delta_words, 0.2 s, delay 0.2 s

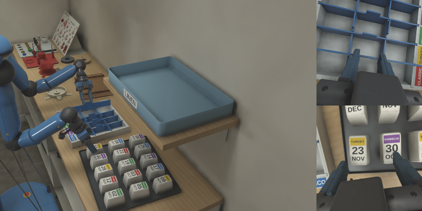R -281 1032 1220, 34 92 20, 50 0 -87, 94. L -371 1034 1623, 26 82 -52, -87 -4 -50, 39. Base. Camera 1141, 3 54 84, 100 -6 0

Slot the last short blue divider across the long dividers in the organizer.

R right 0 L right 2 down 12 away 2 tipaway 1 tipright 1 close 8
